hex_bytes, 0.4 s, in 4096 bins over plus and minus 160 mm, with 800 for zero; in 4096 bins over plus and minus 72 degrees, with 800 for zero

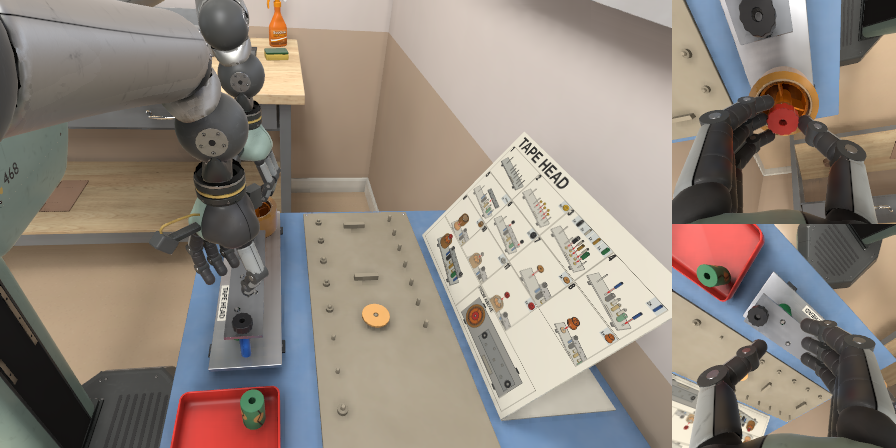R -118 437 406, 1 100 0, -78 1 63, 39, tips 0 -29 145, 23 27 147, 0 28 147, -23 27 146. L -140 474 677, 1 100 -1, -99 1 17, 33, tips 0 24 145, 23 -20 146, 0 -26 147, -23 -17 146. Base. Camera 583, 4 63 78, 100 -7 0

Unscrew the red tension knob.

8047FD800800800800B028008008008008008008008008008008008008008008007FE8027DCDBF80082D8118007F18078007C18168008047FD800800800
